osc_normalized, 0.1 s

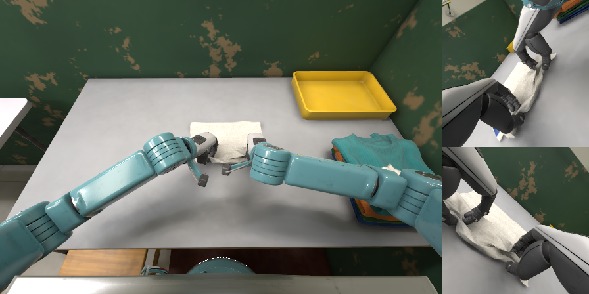R 463 -93 15, 10 -1 -99, 99 -10 10, 15, tips 16 36 123, 21 63 125, 4 68 125. L 463 39 14, 9 -5 -99, -87 48 -10, 11, tips 16 -38 121, 20 -60 123, 4 -68 124. Base. Head 0 56. Camera 153 0 533, 56 0 -83, 0 -100 0

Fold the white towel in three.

[-0.002, 0.000, -0.003, 0.000, 0.000, 0.000, 0.74, 0.000, 0.000, 0.000, 0.000, 0.000, 0.000, 0.000, -0.007, 0.000, 0.000, 0.000, -0.008, 0.000, 0.000, 0.000, 0.85, -0.001, 0.022, 0.010, 0.000, -0.011, 0.011, 0.000, 0.007, 0.000, 0.000, 0.000, 0.000, 0.000, 0.000]
